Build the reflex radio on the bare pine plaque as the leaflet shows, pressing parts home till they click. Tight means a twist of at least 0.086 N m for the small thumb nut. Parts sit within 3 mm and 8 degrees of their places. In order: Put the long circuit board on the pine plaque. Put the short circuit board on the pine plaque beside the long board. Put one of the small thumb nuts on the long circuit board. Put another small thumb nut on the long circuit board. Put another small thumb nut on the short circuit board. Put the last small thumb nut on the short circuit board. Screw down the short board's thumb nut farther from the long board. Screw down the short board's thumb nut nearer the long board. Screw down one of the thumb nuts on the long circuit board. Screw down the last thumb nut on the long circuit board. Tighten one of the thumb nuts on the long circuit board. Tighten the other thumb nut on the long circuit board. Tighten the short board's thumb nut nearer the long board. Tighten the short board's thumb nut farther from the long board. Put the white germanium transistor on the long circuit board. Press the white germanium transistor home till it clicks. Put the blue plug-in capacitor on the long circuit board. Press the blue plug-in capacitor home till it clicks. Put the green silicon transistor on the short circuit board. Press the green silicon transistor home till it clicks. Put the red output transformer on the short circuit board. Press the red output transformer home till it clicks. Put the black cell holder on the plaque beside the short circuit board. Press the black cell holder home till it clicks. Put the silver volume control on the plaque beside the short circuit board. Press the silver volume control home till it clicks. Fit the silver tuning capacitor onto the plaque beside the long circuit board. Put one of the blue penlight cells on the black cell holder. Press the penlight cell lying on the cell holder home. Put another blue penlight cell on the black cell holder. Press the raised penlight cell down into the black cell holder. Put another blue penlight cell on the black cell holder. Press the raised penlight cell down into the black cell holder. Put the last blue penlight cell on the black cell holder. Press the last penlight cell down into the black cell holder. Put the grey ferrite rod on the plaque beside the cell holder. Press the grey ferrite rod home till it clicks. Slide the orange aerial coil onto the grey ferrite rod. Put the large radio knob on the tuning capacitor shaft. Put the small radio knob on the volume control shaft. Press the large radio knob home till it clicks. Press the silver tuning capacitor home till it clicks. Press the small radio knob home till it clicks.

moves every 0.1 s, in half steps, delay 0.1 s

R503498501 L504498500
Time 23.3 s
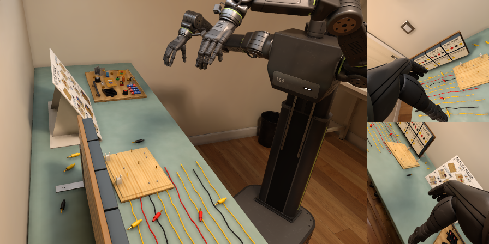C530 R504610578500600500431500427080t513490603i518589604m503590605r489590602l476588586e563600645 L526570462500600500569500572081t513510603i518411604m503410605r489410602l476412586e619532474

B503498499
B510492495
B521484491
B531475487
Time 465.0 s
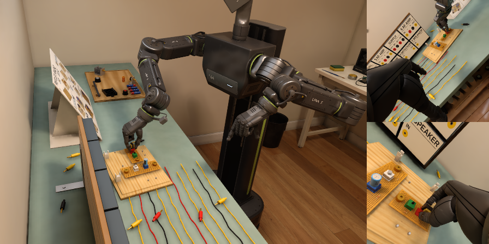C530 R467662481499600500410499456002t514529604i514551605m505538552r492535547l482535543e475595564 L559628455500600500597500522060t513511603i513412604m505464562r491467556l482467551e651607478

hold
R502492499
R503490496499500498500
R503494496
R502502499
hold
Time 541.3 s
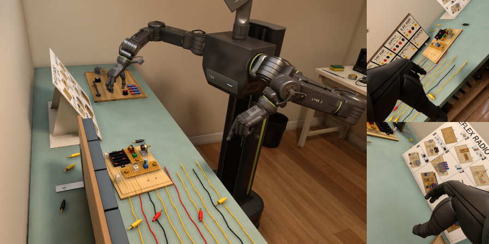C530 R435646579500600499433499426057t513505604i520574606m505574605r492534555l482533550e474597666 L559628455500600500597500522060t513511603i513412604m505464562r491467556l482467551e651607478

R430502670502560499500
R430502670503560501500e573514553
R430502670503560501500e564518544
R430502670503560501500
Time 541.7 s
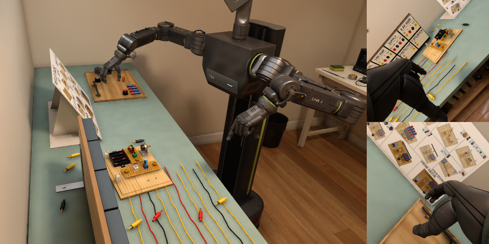C530 R424646605500600499413500450057t513505604i520574606m505574605r492534555l482533550e486599677 L559628455500600500597500522060t513511603i513412604m505464562r491467556l482467551e651607478

R429502669501560502500
R429502669503560501500
R430502670503560501500
R432502669502562499500
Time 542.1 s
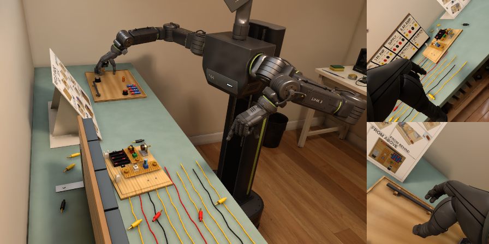C530 R411647634500600499401500484057t513505604i520574606m505574605r492534555l482533550e495601682 L559628455500600500597500522060t513511603i513412604m505464562r491467556l482467551e650607478

R432502669503562501500e499502498
R429502669503560501500e488502493
R429502669503560501500
R432504665503560501500
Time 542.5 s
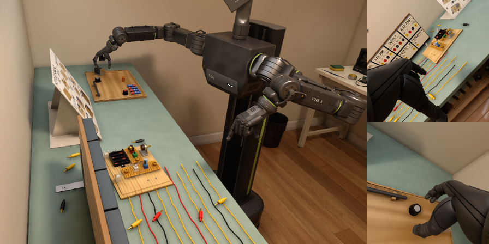C530 R401647656500600499401501513057t513505604i520574606m505574605r492534555l482533550e494601682 L559628455500600500597500522060t513511603i513412604m505464562r491467556l482467551e650607478

R437506658503556501500
R448518630503546501500
R463528596503534501500
R478526560504522503500
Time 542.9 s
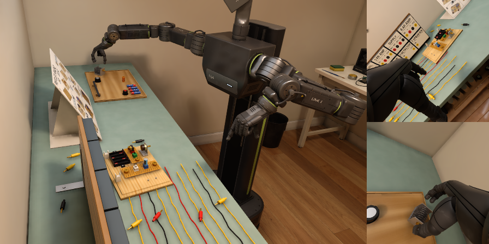C530 R391649679501600499408501540057t513505604i520574606m505574605r492534555l482533550e488600678 L559628455500600500597500522060t513511603i513412604m505464562r491467556l482467551e650607478

hold
hold
hold
hold
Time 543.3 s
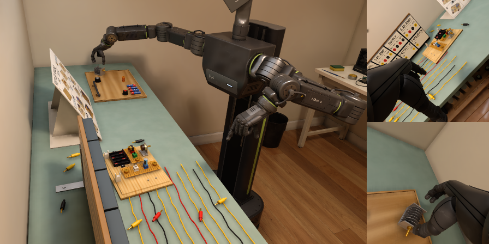C530 R389652685500600500411500546057t513505604i520574606m505574605r492534555l482533550e485599676 L559628455500600500597500522060t513511603i513412604m505464562r491467556l482467551e650607478

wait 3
R504500498
hold
R504500498
hold
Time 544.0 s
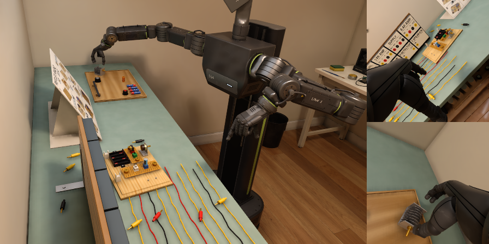C530 R389652684500600500411499546057t513505604i520574606m505574605r492534555l482533550e485599676 L559628455500600500597500522060t513511603i513412604m505464562r491467556l482467551e650607478

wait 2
R500516496499492498500
R500534491499486498500
R500546491499486498500
R500542496
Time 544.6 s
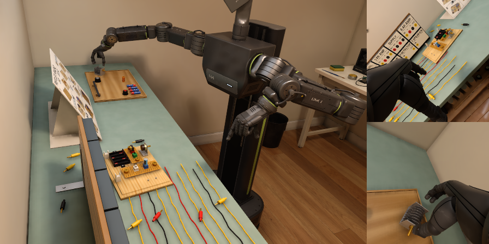C530 R389654684500600500410500544057t513505604i520574606m505574605r492534555l482533550e484599675 L559628455500600500597500522060t513511603i513412604m505464562r491467556l482467551e650607478

R502528499
hold
hold
R502500499
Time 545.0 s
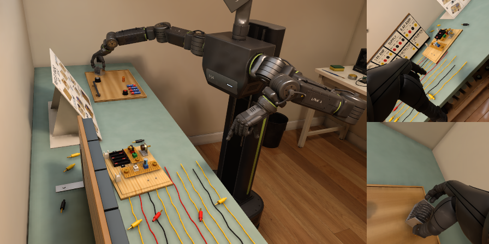C530 R388660683501600500408501540057t513505604i520574606m505574605r492534555l482533550e483600675 L559628455500600500597500522060t513511603i513412604m505464562r491467556l482467551e650607478

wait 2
Rt500502500m500499500
R503498501t500506500i500496500m500495500
hold
Rt500505500m500495500
